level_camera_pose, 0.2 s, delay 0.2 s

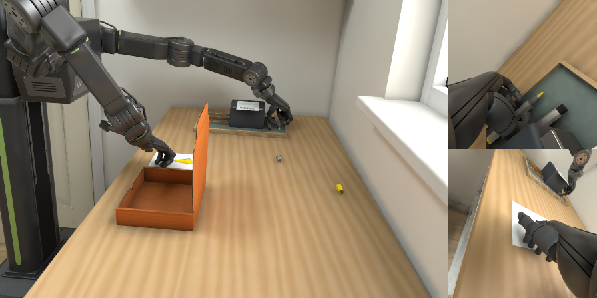R -170 444 1007, 1 100 1, 56 -2 83, 0, tips 54 80 67, 19 67 89, 4 71 93, -11 66 89, -27 58 76. L 216 427 1410, 0 100 5, -100 0 6, 9, tips 15 -24 91, 15 -55 91, 6 -37 62, -9 -34 55, -18 -32 50. Base. Camera 443, 2 35 94, 100 -5 0
R458611502501600501556498583000t500500500i500500500m500500500r500500500l500500500 L554607602500600505400500506009t500500500i500500500m500500500r500500500l500500500 B500500500

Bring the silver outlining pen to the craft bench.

R457612502500600500556500583000t501500499m500506504 L553601600499600506400499503009m499500499
